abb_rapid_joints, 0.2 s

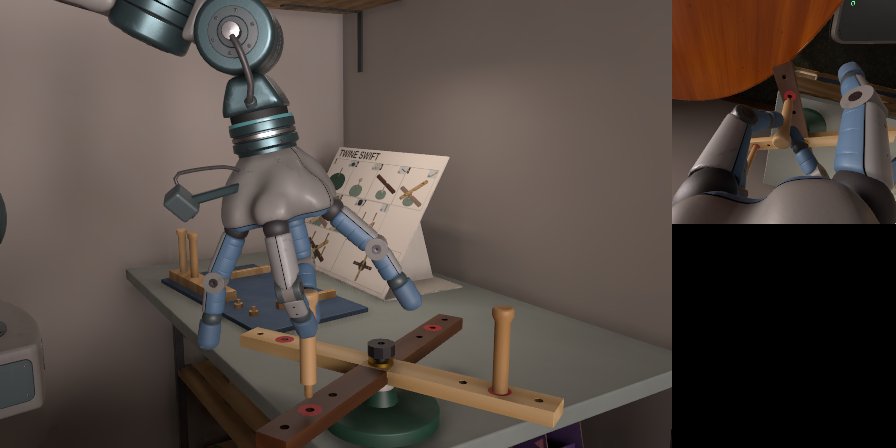R joints 97 -54 0 116 1 51 -89, 301 -415 163, 15 -15 -98, 71 70 0, 10, tips 0 -14 156, 97 0 156, 0 15 156, -98 0 155. Torso joints 542. Camera -59 -867 353, 65 74 -17, 75 -66 -1
MoveAbsJ [97.3,-54.0,0.3,116.5,0.6,51.3,-88.6], vmax, fine, tool0;
g_MoveTo 9.6;
Set_thumb [0.0,-14.1,156.3];
Set_index [97.4,0.0,156.0];
Set_middle [0.0,14.5,156.5];
Set_ring [-98.0,0.0,155.4];
Set_torso [541.8];

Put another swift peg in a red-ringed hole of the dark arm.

MoveAbsJ [97.2,-54.0,0.6,116.7,0.6,50.7,-88.5], vmax, fine, tool0;
g_MoveTo 0.0;
Set_thumb [0.0,1.5,147.5];
Set_index [97.0,0.0,156.2];
Set_middle [0.0,-9.6,140.8];
Set_ring [-98.0,0.0,155.3];
